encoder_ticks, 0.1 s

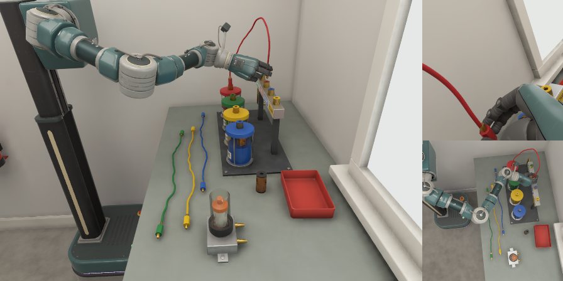R joints 68 30 -79 89 2 -70 154, 747 -67 1059, 78 43 -45, 49 -87 4, 10, tips 14 33 124, 23 58 126, 5 58 125, -10 43 56, -22 42 51. Torso joints 749. Base. Camera 539 -1080 1356, 0 87 -49, 100 -2 -5
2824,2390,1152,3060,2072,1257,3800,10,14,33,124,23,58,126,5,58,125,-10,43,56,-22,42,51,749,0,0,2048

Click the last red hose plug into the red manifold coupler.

2792,2360,1183,3041,2044,1253,3790,0,19,59,114,22,44,120,5,47,120,-11,42,56,-22,42,51,749,0,0,2048
